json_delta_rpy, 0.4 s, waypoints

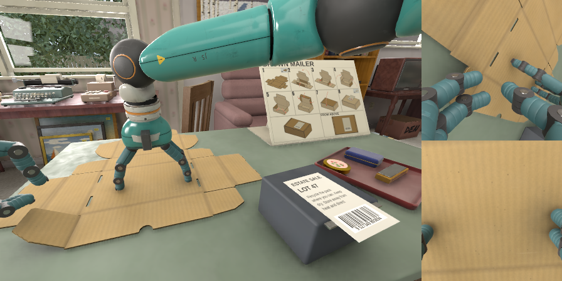R 548 9 18, 11 -1 -99, 1 -100 1, 126, tips 0 -73 145, 12 70 146, -12 71 146. L 473 185 79, 42 -51 -75, 47 -59 66, 15, tips 0 19 145, 12 -18 147, -12 -8 144. Base. Camera 192 -24 250, 89 -24 -39, -26 -97 0

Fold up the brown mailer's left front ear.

{"right": {"position": {"x": -2.1, "y": 0.3, "z": -13.8}, "rotation": {"roll": 0.2, "pitch": 0.2, "yaw": -0.4}, "grip": 0.88, "thumb": {"thumb_x": 0.0, "thumb_y": 4.1, "thumb_z": 1.0}, "index": {"index_x": 0.0, "index_y": -0.5, "index_z": 0.1}, "middle": {"middle_x": 0.0, "middle_y": -15.9, "middle_z": 4.0}}, "left": {"position": {"x": 4.7, "y": 29.3, "z": -37.9}, "rotation": {"roll": 13.8, "pitch": 11.1, "yaw": 1.5}, "grip": 0.15, "thumb": {"thumb_x": 0.0, "thumb_y": 0.7, "thumb_z": -0.3}, "index": {"index_x": 0.0, "index_y": 0.1, "index_z": 0.1}, "middle": {"middle_x": 0.0, "middle_y": -8.8, "middle_z": 3.0}}, "base": {"forward": -0.1, "left": 0.2, "turn_left": 0.0}}
